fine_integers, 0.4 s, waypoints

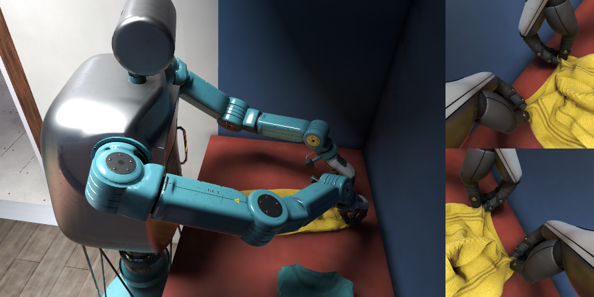R 651 -3 29, 0 0 -100, 93 36 0, 0, tips 17 45 121, 23 57 125, 6 54 125. L 647 126 30, 0 0 -100, -95 31 0, 0, tips 17 -46 121, 22 -58 126, 3 -51 122. Base. Camera 277 -722 886, -1 78 -63, 100 2 1
65125,-332,2868,17707,25895,12,0,1720,4525,12139,2270,5732,12550,559,5428,12461,64657,12622,3041,-18413,25453,11,0,1701,-4631,12132,2211,-5838,12576,348,-5122,12220,0,0,0

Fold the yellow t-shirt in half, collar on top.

62952,-403,6494,16997,26002,759,0,1987,7337,10502,1961,3043,11252,458,4228,11861,62600,12582,6610,-18192,25170,-810,0,1997,-7417,10517,1914,-3042,11177,472,-4499,11869,-2,1,-1
